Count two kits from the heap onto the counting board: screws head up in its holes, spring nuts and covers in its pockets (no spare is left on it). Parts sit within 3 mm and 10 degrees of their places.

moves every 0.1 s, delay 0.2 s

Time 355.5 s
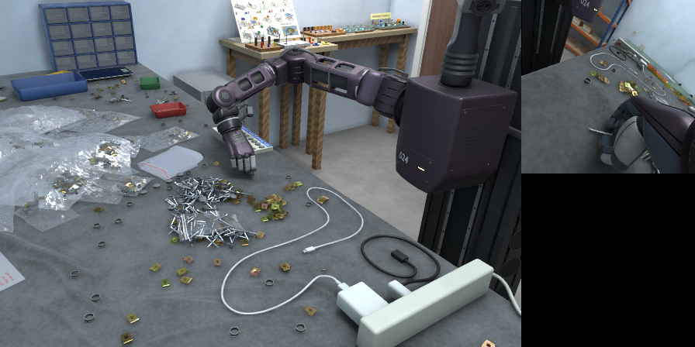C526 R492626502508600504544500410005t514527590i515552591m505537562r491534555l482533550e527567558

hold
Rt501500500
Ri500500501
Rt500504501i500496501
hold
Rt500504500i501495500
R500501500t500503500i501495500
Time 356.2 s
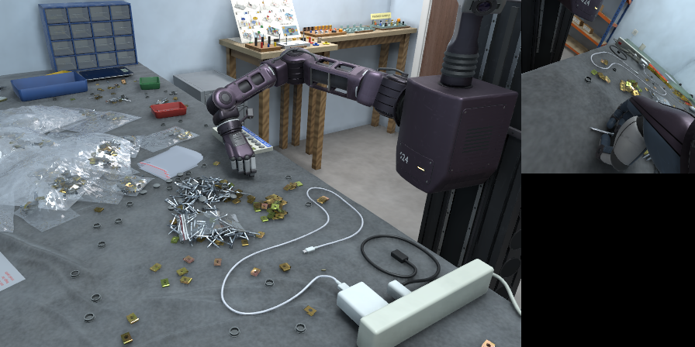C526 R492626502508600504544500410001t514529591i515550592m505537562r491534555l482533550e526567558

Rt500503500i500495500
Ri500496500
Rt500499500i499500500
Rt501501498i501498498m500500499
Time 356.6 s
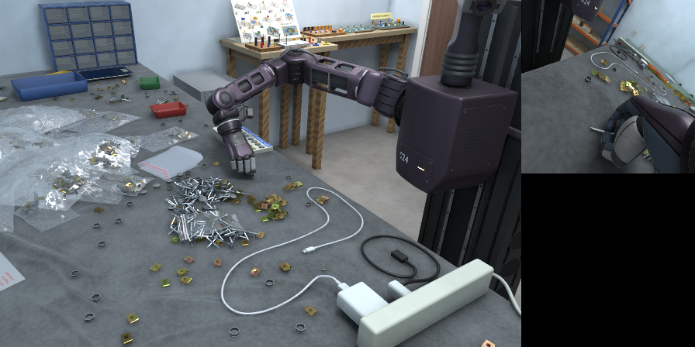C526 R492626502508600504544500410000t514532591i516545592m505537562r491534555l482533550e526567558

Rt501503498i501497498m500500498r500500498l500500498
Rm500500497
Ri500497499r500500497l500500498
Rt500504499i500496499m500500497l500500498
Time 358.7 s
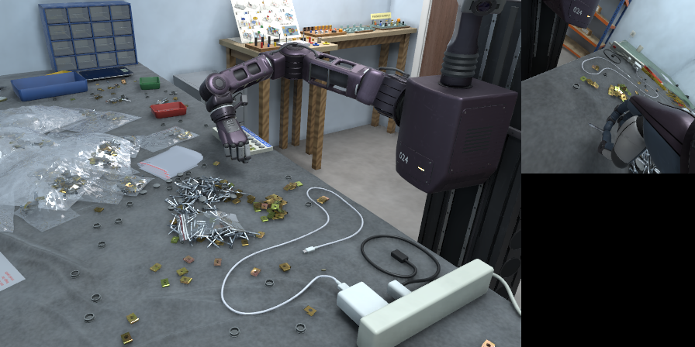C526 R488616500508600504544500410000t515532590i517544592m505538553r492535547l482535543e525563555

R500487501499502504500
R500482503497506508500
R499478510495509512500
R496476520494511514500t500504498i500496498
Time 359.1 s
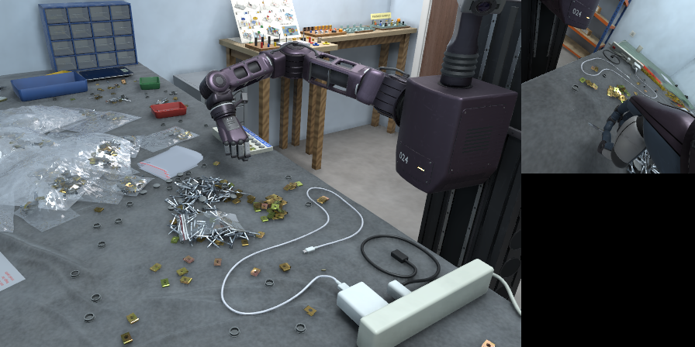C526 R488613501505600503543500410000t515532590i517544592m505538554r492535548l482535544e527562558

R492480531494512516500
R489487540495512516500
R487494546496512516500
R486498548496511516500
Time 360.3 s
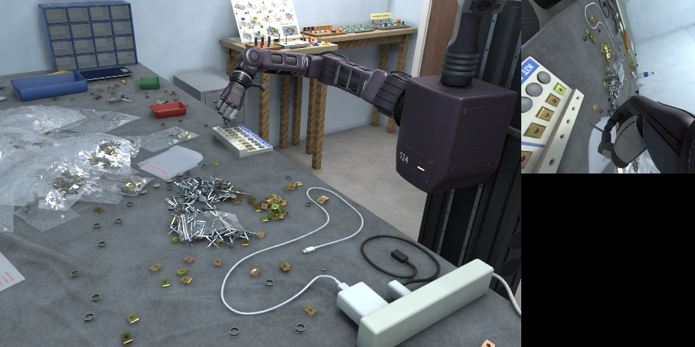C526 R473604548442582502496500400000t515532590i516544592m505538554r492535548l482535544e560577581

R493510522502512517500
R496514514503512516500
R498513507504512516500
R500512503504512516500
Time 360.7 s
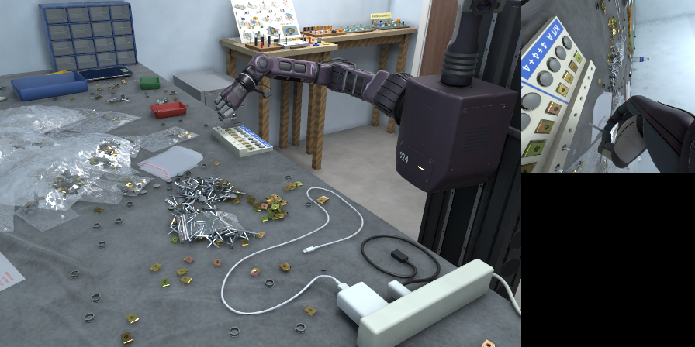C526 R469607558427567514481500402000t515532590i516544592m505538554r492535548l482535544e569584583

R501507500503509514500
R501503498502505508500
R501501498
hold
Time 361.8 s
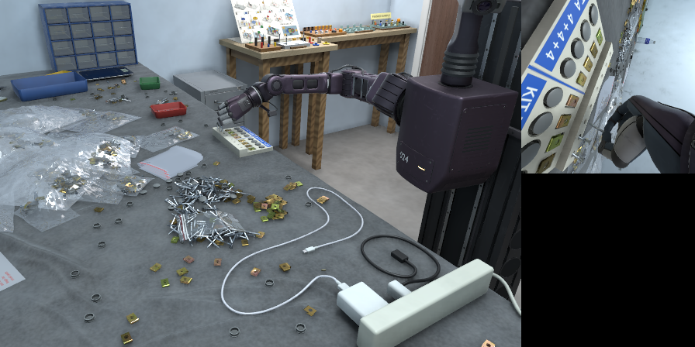C526 R469610560420553527469500405000t515532590i516544592m505538554r492535548l482535544e575586584

hold
R501501498
R501503498
R502505499
R502506499
R503506499
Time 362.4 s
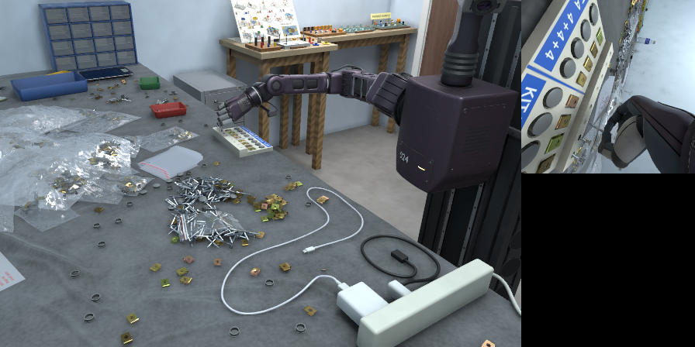C526 R469611559419553527469500405000t515532590i516544592m505538554r492535548l482535544e575586584

R504505498
R505504498
R505504497
R505504498
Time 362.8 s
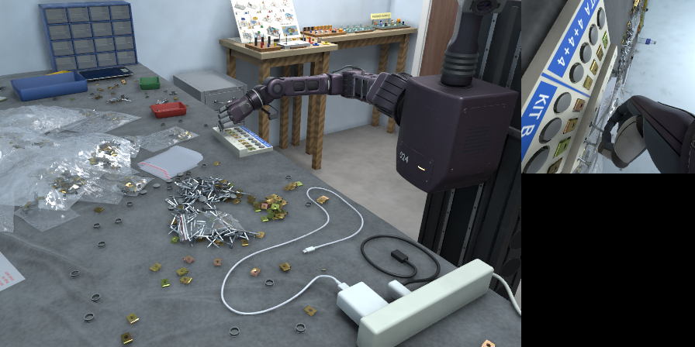C526 R470613559419553527469500405000t515532590i516544592m505538554r492535548l482535544e576587584

R503505498
R502505499
R500505499
hold
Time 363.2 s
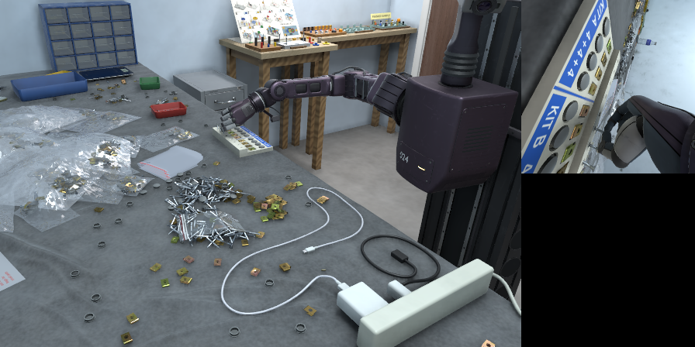C526 R472615559420553527469500405000t515532590i516544592m505538554r492535548l482535544e578587584

hold
hold
Rt501503499
Rt500501499i500499499
Rt500499500i500501500
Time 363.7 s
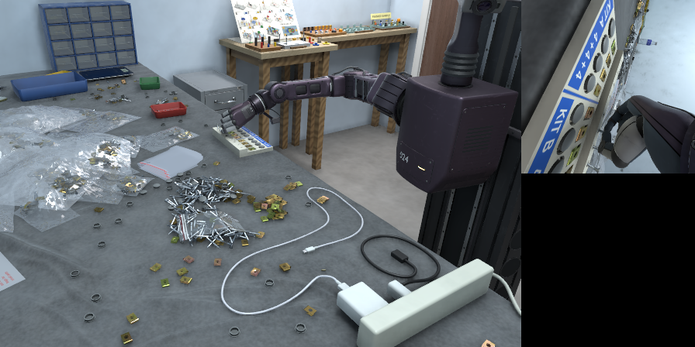C526 R472616559420553527469500405000t515532590i516544592m505538554r492535548l482535544e578587584

Rt500497500i500504500
Rt500495500i500505500
Rt500497500i499506500m500499502r500500502l500500501
Rm500499505r500498503l500498504
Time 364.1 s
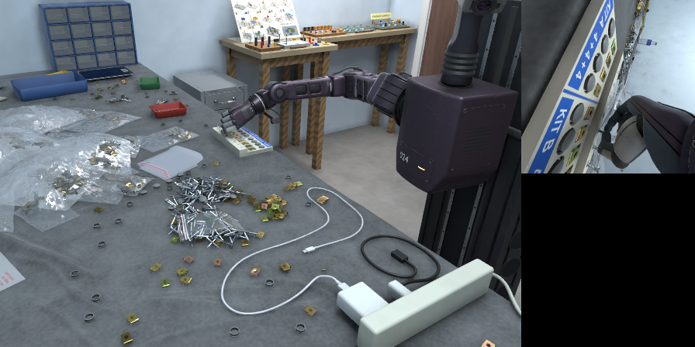C526 R472616559420553527469500405000t515530590i516547592m505538554r492535548l482535544e578587584

Rm500499506r500497503l500499503
Rm500500505r500498503
R500499499m500500504r500500502l500500501
R500497498i500499500m500500502r500501504l501499503
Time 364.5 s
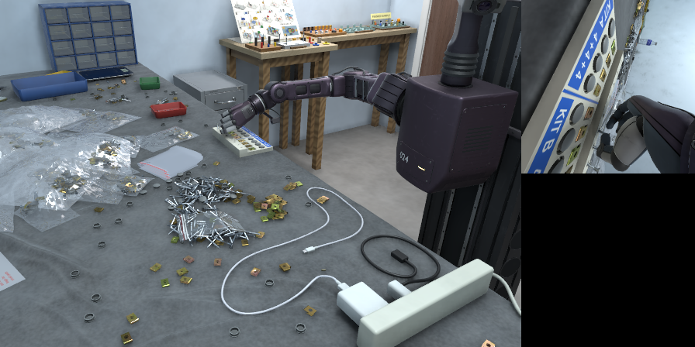C526 R472616559420553527469500405003t515528590i515551592m505537559r492533551l481534547e578587584

R500493498m500500502
R500487496500500499500r500500502
R498480491498500495500e490497499
R495475483497499489500
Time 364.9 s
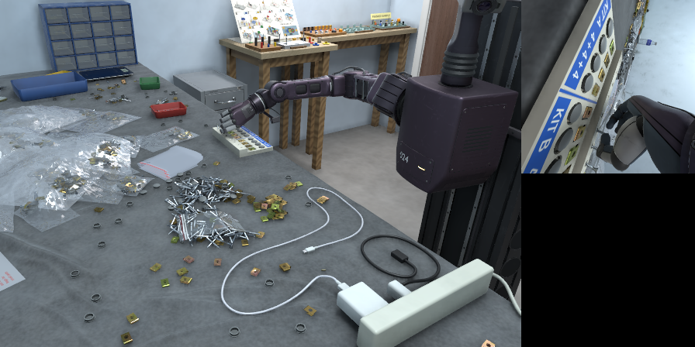C526 R472615559420553527469500405003t515528590i515551592m505537562r492534555l482533550e577587584

R490477468495499485500
R485483455495499484500
R483491445495499483500
R482496443495499483500
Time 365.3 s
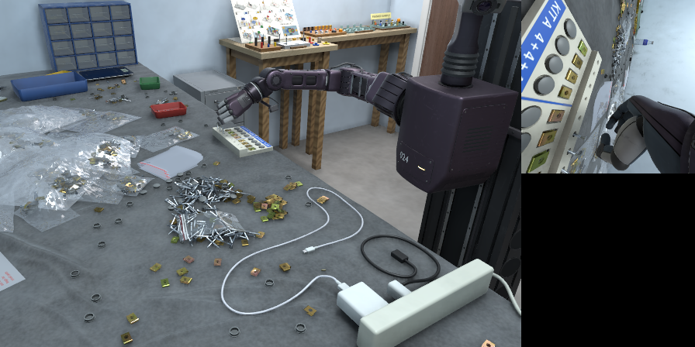C526 R469607551428565523470500405002t515528590i515551592m505537562r492533555l482533550e567581583

R483498442495499483500
R483499443495500484500
R483498443495500483500
R483499443495499483500e452475463
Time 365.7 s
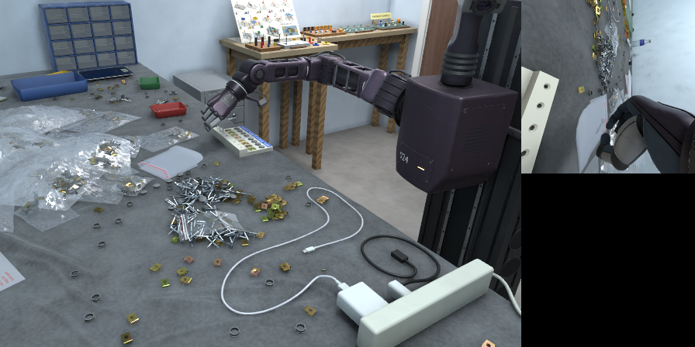C526 R463606530444581517471500404002t515528590i515551592m505537562r492533555l482533550e548571576

R483499443495499483500e455477459
R483499443496499484500e458481455
R483499443496499484500
R483499444495499484500
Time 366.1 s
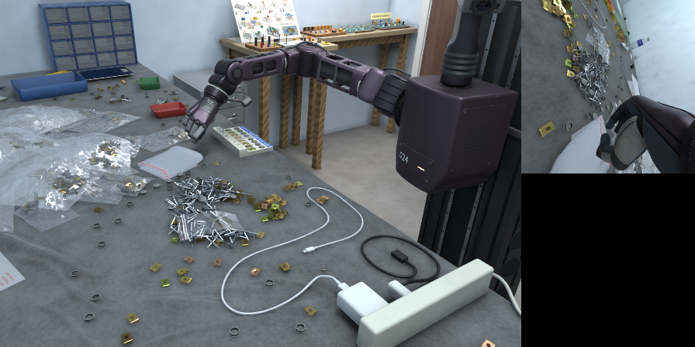C526 R455606506466593510471500404002t515528590i515551592m505537562r492533555l482533550e530562561

R484502447495499484500
R486506452495499484500
R489511463495499484500
R492516475495500484500
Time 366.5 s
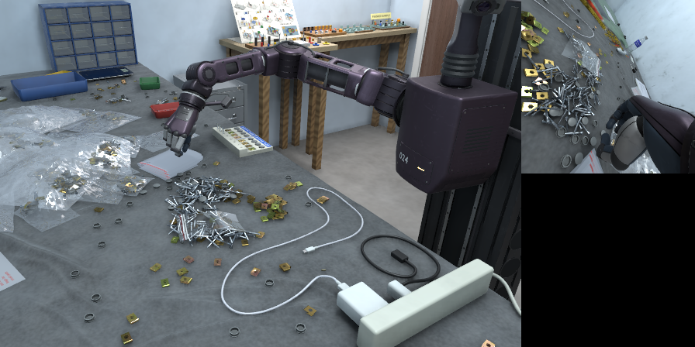C526 R450607488484599505473500404002t515528590i515551592m505537562r492533555l482533550e516562541

R495516488496500487500
R498514495498500491500
R500508498499500495500
R501503499
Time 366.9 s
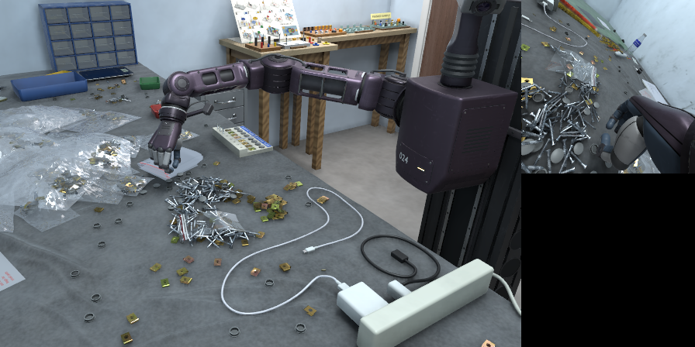C526 R447613479505600498473500404002t515528590i515551592m505537562r492533555l482533550e510568527

R501500500500500500500
hold
hold
R505502500501501501500
R509506499
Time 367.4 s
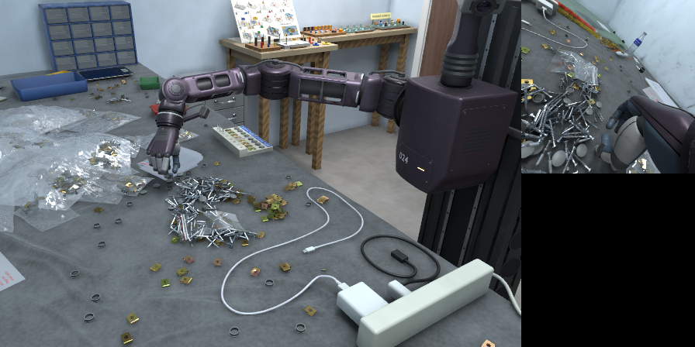C526 R447614478507600498474500404002t515528590i515551592m505537562r492533555l482533550e510569526

R510512499501501502500e503499514
R507515499
R504515499
R502513499
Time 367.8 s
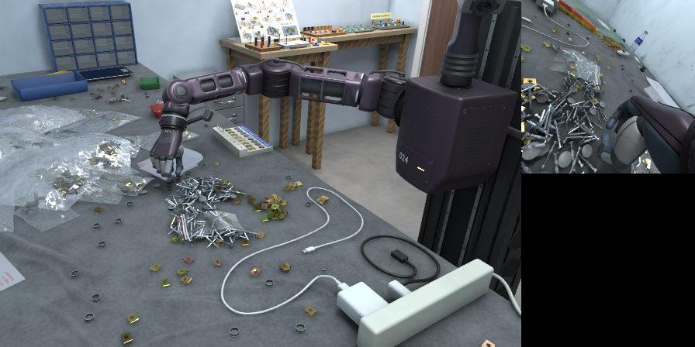C526 R450618478505600499472500404002t515528590i515551592m505537562r492533555l482533550e511568530

R501509500
R501506500
R501503500
hold
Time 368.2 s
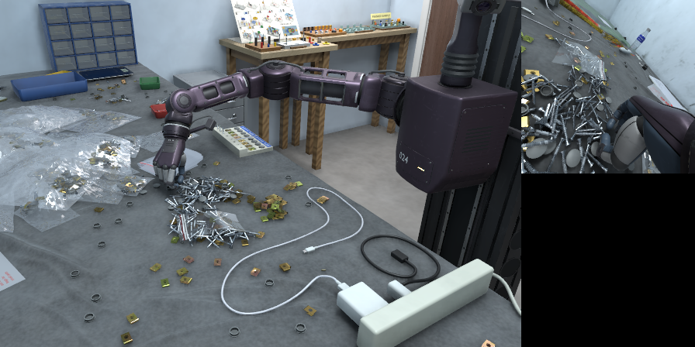C526 R450623478505600499472500404002t515528590i515551592m505537562r492533555l482533550e511571531

hold
hold
hold
hold
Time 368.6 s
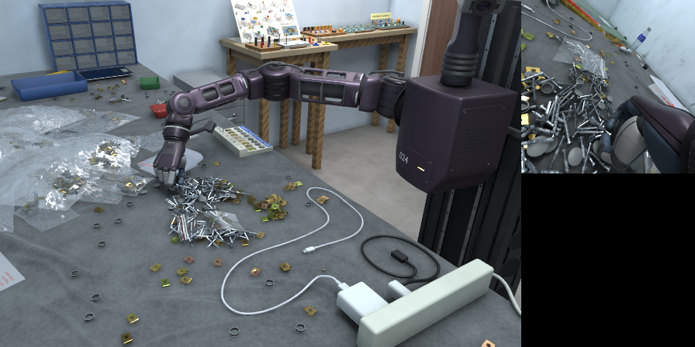C526 R450623478505600499472500404002t515528590i515551592m505537562r492533555l482533550e511571531

R502499500
hold
hold
hold
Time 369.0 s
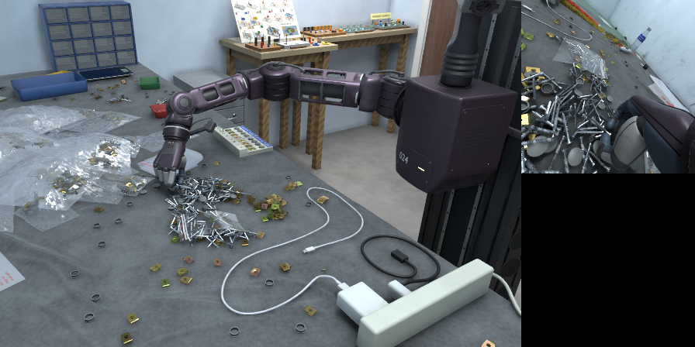C526 R450623478505600499472500404002t515528590i515551592m505537562r492533555l482533550e511571531

Rt500504500i501495500
hold
Rt500504500i501495500
Rt500503500i501495499
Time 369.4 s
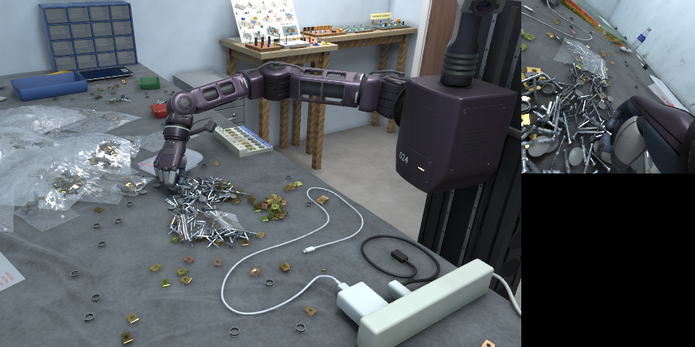C526 R450623478505600499472500404000t515530590i515548592m505537562r492533555l482533550e511571531

Rt500499500i500499499
Rt500502498i500497497m500500499r500501499l500500499
Rt501505496i501495496m500500497r500500498l500500498
Rt501506496r500500497
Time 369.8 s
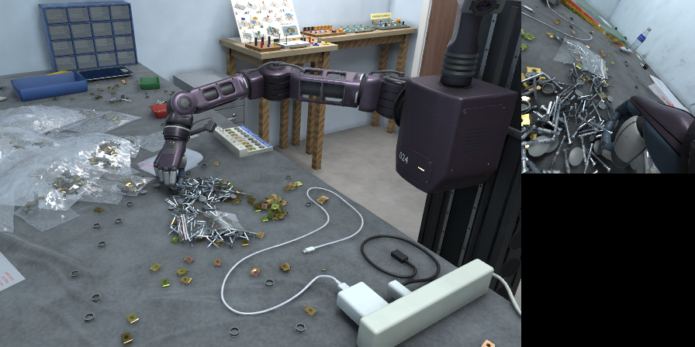C526 R450623478505600499472500404000t515531591i516545592m505537563r492533555l482533550e511571531

Ri501495498m500500497l501500498
Rt500504499i500496498m500500497r500500498l501500498
Rr500500498
Ri500495498m500500497r500500498l500500498
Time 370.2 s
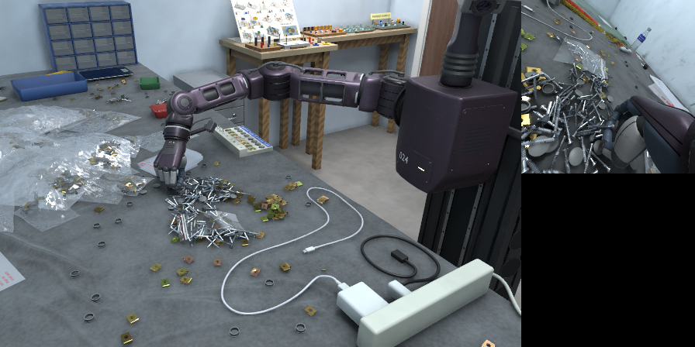C526 R450623478505600499472500404000t515534589i517543590m505537558r492533552l483533547e511571531

Rt501505498r500500498l500500498
Rm500500497r500500498
Ri501495497r500500498l500500498
R500496500t501505498m500500498l500501498
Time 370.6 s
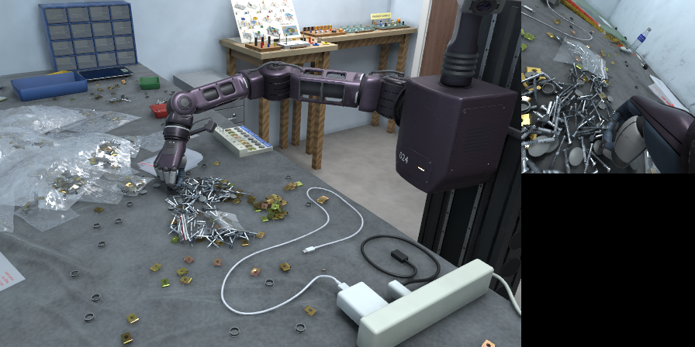C526 R450623478505600499472500404000t514534589i516542591m506537555r492533550l482533545e511571531

R499494500m500501498r499501499
Ri501496498
Rt501504499l500501500
Rr500501499
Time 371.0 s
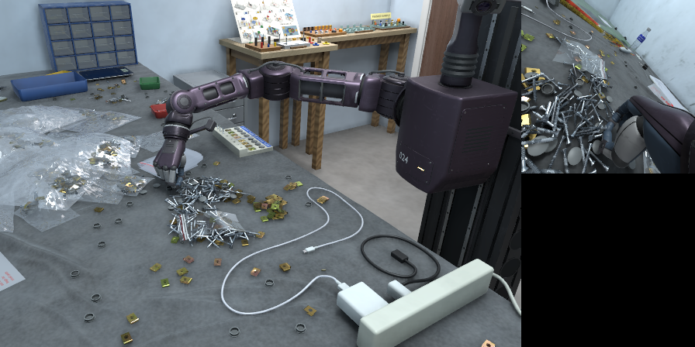C526 R450622479505600499472500404000t514534590i516543591m506538553r492534548l482534543e511570531

Rm500500501
R500497500r500501500
R499494500r500501500
R497489500
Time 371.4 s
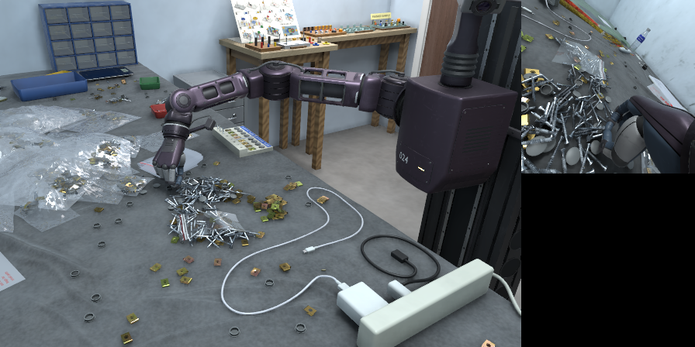C526 R450622479505600499472500404000t515534590i517543591m506538553r492535548l482535543e511570531

R496484501
R494479502
R492476502
R494481501
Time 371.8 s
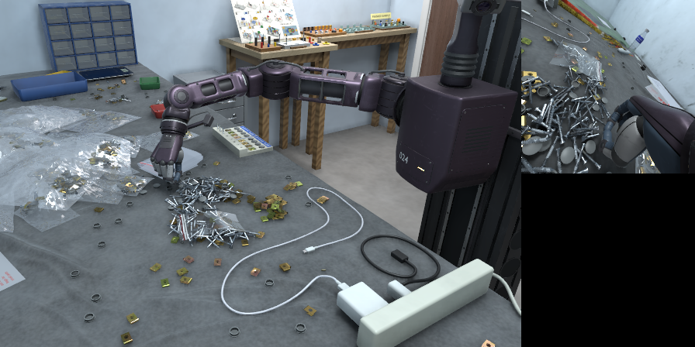C526 R448617479505600499472500404000t515534590i517543591m506538553r492535548l482535543e510569529

hold
Rt500502499i500498499m500500501r500500501l500500501
R501499500m500499502l500499501
Rm500499503r500500502l500499502
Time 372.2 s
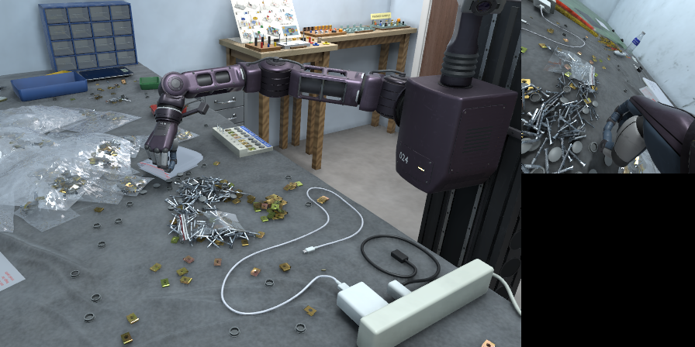C526 R446612480505600499472500404000t514534590i516543592m506538554r492535549l482535544e510567526

R500498498500502500500
R499496492499508500500t501499499i500501499m500500503
R498495485499514499500t500495500i499506500m500500505r500500503l500500502
R497498476499518498500t500494500i499508500m500500505r500499505l500500503
R496503473499519498500m500500504
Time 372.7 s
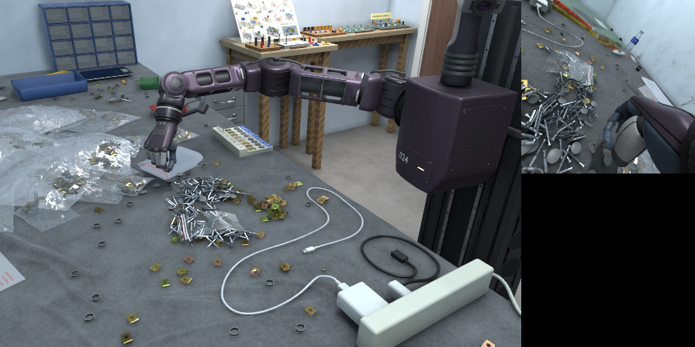C526 R445611478505600498467500406000t515533590i516544591m506537558r492535550l482534545e510566526

R496511477499518499500r500499503e499496493
R498516485499517499500l500500501
R499516494499515499500
R500513497499512499500l501499502
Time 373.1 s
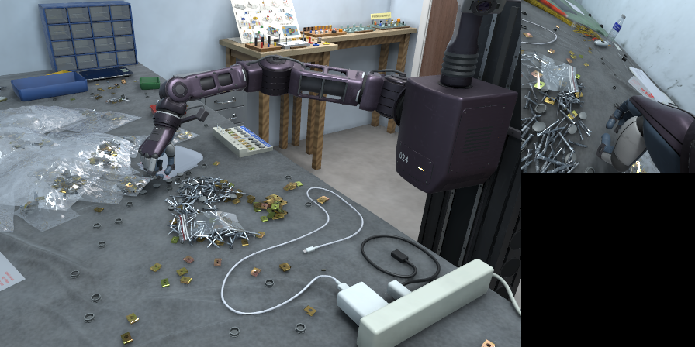C526 R443614469507600495443500418003t514528590i515551592m506537562r492534555l482534548e510565524

hold
hold
hold
R499502504501501501500
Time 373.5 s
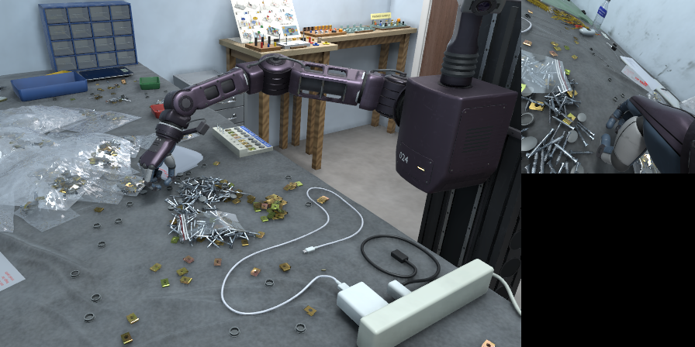C526 R443618468507599493434500424004t514528590i515551592m506537562r492534555l482533550e510565525

R498505508502503502500
R498511508
R499515504501503501500
R500516501
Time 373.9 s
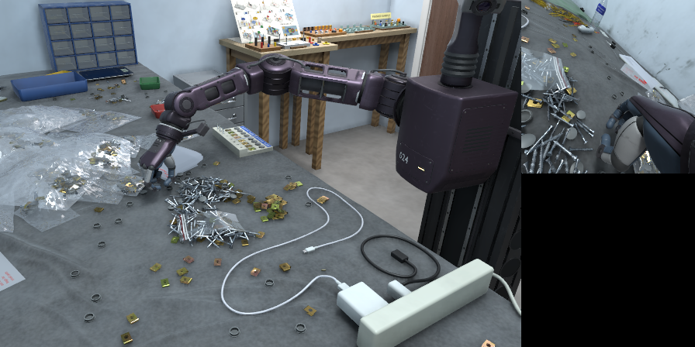C526 R442620471506600495433500426004t514528590i515551592m506537562r492534555l482533550e510565526

R500512500
R501508500
R501505499
R504503497
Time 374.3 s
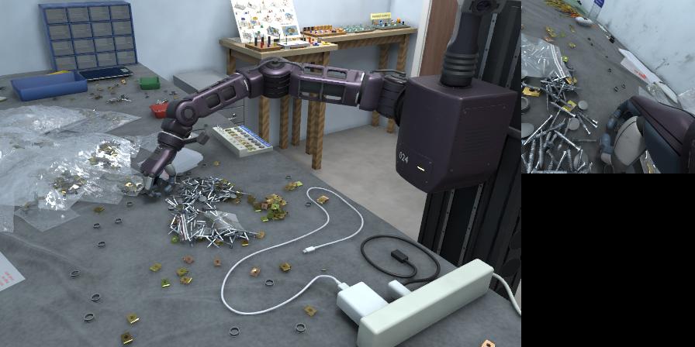C526 R442625471506600495431500427004t514528590i515551592m506537562r492534555l482533550e510568526

R506501494
R508499493
R508499492
R508500492
